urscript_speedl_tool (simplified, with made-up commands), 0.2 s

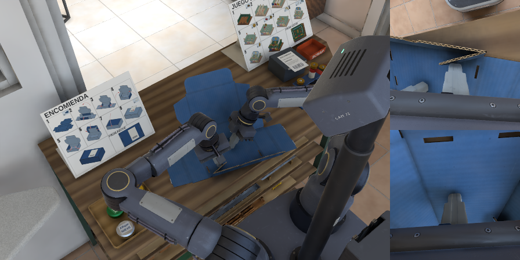R 97 1133 905, -36 92 -14, 36 0 -93, 0. L 46 1104 803, 24 97 9, -91 26 -33, 0. Base. Camera 1150, -3 76 65, 100 3 0

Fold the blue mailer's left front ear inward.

right: speedl(in_tool([0.000, 0.000, 0.000, 0.00, 0.00, 0.00]), a=5)
right: rq_move(255)
left: speedl(in_tool([-0.026, 0.041, -0.026, 0.00, 0.00, 0.00]), a=5)
left: rq_move(255)
set_base([0.000, 0.000, 0.00])
